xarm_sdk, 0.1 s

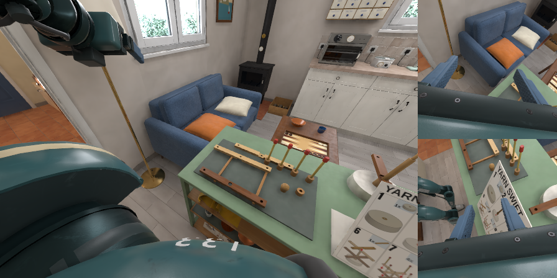R 500 -405 346, 12 73 -68, 99 -16 0, 48. L 293 445 557, 66 56 -50, 64 -76 -1, 99. Base. Head 34 40. Camera 100 47 622, 64 43 -64, 56 -83 0
right.set_servo_cartesian([499.6, -405.5, 346.5, -179.7, -47.4, 80.3])
right.set_gripper_position(367)
left.set_servo_cartesian([293.2, 444.7, 556.8, -179.1, -60.2, 39.4])
left.set_gripper_position(768)
base.move(0.0, 0.0, 0.0)
head.move(33.8, 40.0)

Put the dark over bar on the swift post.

right.set_servo_cartesian([499.9, -405.3, 346.4, -179.7, -47.4, 80.3])
left.set_servo_cartesian([331.2, 449.0, 561.9, -177.1, -59.7, 29.2])
left.set_gripper_position(459)
base.move(-0.1, -0.3, 0.0)
head.move(33.7, 40.0)
